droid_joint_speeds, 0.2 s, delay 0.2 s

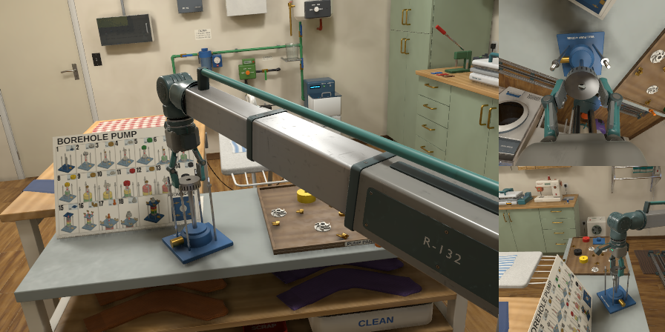R joints -31 98 216 216 0 -98 4, 809 453 189, 0 0 -100, 44 -90 0, 56. Torso joints 663. Camera -205 356 581, 94 -5 -35, -9 -99 -8

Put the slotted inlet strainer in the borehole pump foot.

[0.00, -0.12, -0.006, -0.006, 0.00, 0.12, 0.00, 0.46, 0.000]
